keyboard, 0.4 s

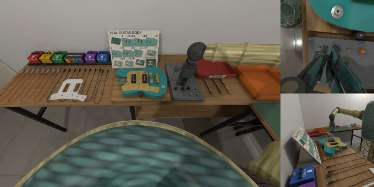R 274 513 448, 0 100 1, 20 -1 98, 8. Base. Head 7 55. Camera 635, 0 82 57, 100 0 0

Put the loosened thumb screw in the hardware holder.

> d29 f49 s13 e12 x8
